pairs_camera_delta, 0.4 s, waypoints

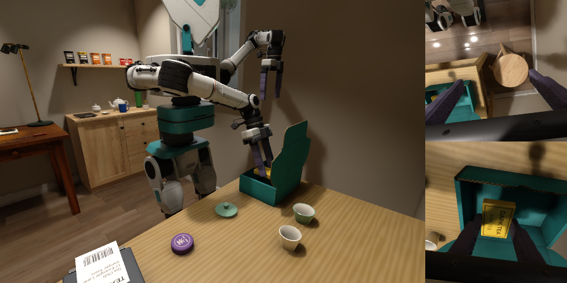R 204 108 749, 28 96 3, 70 -23 68, 54. L 281 -221 982, 0 95 32, 70 -23 68, 128. Base. Camera 426, 0 -95 -32

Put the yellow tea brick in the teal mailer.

R: position x=+1 y=+56 z=+19 rotation rx=+0.0 ry=+0.0 rz=-0.2 grip=-11 | L: position x=+0 y=+0 z=+0 | base forward=+0 left=+0 turn_left=+0.0
